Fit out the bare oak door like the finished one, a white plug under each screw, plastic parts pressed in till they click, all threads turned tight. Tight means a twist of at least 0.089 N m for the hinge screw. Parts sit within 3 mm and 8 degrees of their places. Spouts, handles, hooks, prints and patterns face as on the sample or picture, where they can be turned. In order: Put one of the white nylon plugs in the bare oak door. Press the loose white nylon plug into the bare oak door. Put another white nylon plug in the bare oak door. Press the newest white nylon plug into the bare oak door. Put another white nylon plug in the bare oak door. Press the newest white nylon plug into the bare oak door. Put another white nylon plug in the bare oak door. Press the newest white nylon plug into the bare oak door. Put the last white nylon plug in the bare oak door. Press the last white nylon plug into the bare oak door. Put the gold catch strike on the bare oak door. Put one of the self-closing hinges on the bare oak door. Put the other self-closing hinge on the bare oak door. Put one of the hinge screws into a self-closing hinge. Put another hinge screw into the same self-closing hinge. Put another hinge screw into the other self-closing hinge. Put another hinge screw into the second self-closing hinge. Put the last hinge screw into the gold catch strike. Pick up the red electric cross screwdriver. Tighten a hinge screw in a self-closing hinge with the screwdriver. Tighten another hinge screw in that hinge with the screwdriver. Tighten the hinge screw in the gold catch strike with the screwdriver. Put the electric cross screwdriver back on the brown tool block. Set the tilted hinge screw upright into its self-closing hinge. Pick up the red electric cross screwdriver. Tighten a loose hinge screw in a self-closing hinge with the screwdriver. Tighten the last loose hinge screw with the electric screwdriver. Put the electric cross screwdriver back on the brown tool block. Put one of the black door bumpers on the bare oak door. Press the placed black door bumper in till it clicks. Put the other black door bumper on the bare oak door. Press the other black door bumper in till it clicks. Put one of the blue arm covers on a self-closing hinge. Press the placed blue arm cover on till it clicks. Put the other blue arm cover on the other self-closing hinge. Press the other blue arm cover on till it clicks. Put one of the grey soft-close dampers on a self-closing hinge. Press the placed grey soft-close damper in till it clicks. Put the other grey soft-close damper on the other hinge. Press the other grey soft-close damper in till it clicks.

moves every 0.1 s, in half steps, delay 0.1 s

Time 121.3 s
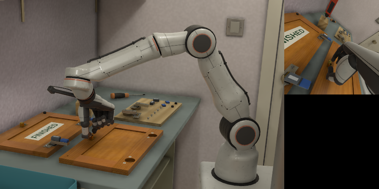C516 R456641606501600504536496593012t524543655i525590657m509563604r486557594l469556583e546547582

R529478558l501499501
R541492579498500500500
R546498592
R551498598
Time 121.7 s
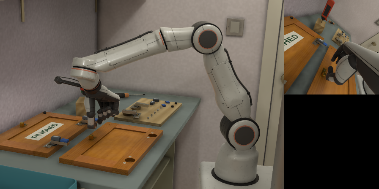C516 R461636617501600503536497593012t524542655i524590657m509562605r486557594l470555585e552544586

R551498598
R551498598
R551498600500500500500
R551498600
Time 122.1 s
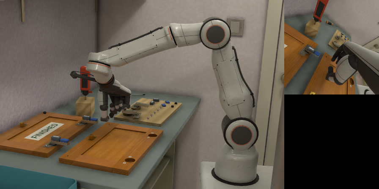C516 R472636638501600502536498593012t524542655i524590657m509562605r486557594l470555585e561541591

R549498600
R549498598
R551498598502500500500
R551498600
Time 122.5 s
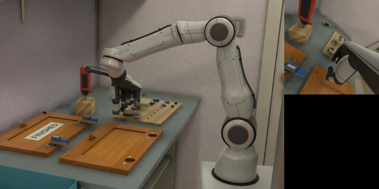C516 R482636660501600500536499593012t524542655i524590657m509562605r486557594l470555585e566540594

R549498600
R547498598502500500500
R549498598
R549498598502500502500
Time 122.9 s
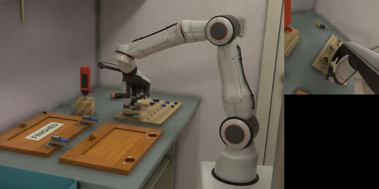C516 R491636679501600500535500594012t524542655i524590657m509562605r486557594l470555585e569540598

R549498598
R542498587
R532500570
R522504544
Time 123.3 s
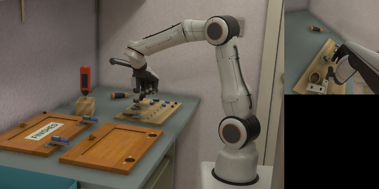C516 R502636702500600499535501594012t524542655i524590657m509562605r486557594l470555585e568541604

R510512521
R503514506
R500508500
hold
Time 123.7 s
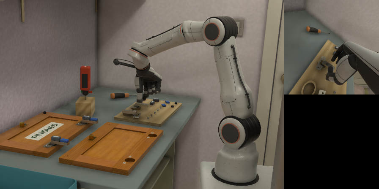C516 R505638708500600499535501594012t524542655i524590657m509562605r486557594l470555585e567541607

hold
hold
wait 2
R500498496
hold
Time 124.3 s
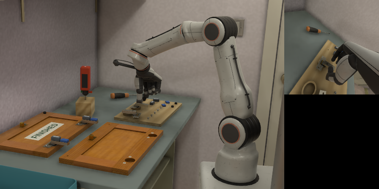C516 R505638708500600500535500594012t524542655i524590657m509562605r486557594l470555585e567541607

hold
hold
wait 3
R496502500
R490508503
